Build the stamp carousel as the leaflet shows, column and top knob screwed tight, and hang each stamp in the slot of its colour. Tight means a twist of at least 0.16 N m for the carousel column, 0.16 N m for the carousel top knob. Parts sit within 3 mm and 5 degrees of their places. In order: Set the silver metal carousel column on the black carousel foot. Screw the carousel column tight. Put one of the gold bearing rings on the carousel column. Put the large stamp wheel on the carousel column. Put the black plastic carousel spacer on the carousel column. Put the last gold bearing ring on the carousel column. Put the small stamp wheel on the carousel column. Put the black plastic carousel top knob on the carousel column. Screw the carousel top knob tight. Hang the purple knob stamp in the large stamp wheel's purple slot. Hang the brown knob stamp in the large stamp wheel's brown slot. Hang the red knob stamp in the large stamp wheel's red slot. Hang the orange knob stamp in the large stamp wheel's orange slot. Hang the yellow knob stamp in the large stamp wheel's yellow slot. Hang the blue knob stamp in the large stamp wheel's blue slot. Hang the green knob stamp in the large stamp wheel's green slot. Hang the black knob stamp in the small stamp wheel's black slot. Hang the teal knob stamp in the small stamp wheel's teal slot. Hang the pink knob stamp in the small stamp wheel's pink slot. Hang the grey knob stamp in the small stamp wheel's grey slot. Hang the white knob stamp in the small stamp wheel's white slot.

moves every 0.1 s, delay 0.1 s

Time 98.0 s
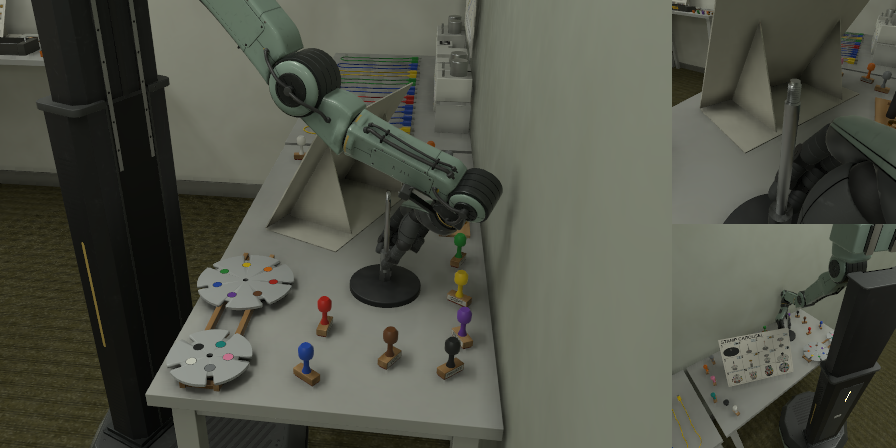C528 R522662522450587502504500600027t519533648i531579650m508580649r487548580e484578523

Rt500504500i500495500m500496500
hold
Rt500504500i500494500m500496500
R500500500t500504500i500495500m500496500
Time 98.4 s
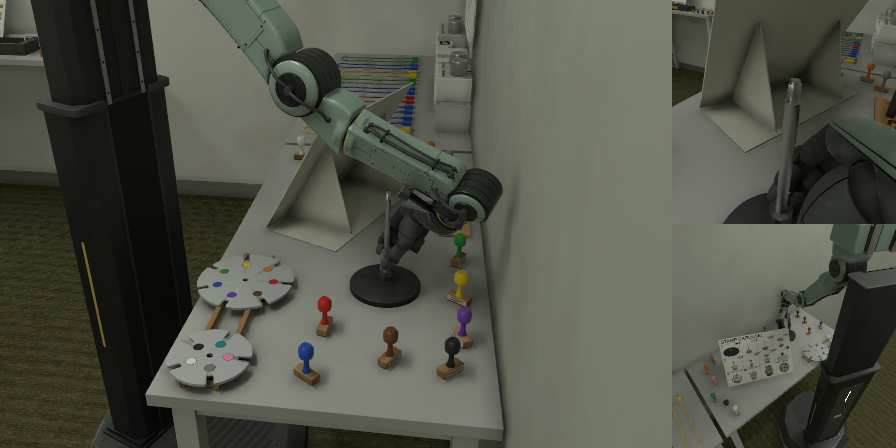C528 R522662521450587502504500600021t520535648i531576650m508577650r487548580e484577523

Rm500495500
R500500499500501500500t500504500i500499499m500501500
R500500498500512500500t500503499i499496499m499498499
R499501497500527500500t501509497i499493498m499495498r500500497
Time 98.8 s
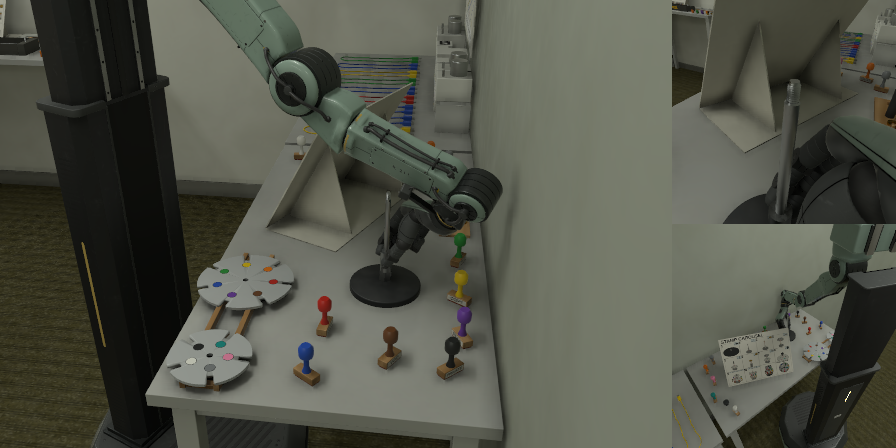C528 R522662521450587502505500600016t520538649i531573650m509575650r487548580e484577523

R497501496500536500500t501514495i498490497m499492497r500500496
R497500496500539500500t502515495
R497500497500539500500t502514496i498489497m500493497r500500497
R497501497500539500500r500500497
